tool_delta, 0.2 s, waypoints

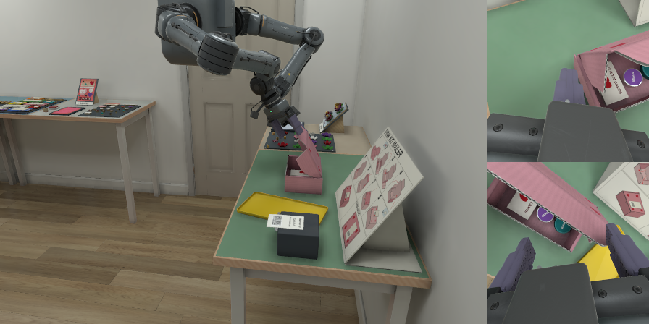R 170 394 1272, 51 86 -7, 51 -36 -78, 94. L 252 450 1451, 66 64 -38, -59 15 -79, 0. Base. Camera 605, 0 37 93, 100 1 0

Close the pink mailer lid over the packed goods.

R500500500500500500501 L517492515489493513500 B500500500
